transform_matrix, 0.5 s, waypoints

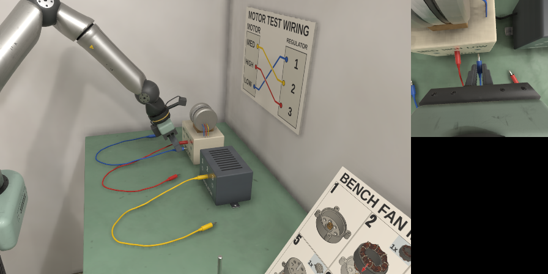R 233 -561 62, 0 -42 -91, -100 0 0, 11. Camera -796 -330 606, 86 -28 -43, -30 -95 2
matrix: 0.000 -1.000 0.000 0.233 -0.907 0.000 -0.422 -0.561 0.422 0.000 -0.907 0.062; gripper: 0.011

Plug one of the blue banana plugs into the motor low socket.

matrix: 0.001 -1.000 -0.003 0.233 -0.903 0.001 -0.430 -0.567 0.430 0.003 -0.903 0.061; gripper: 0.000
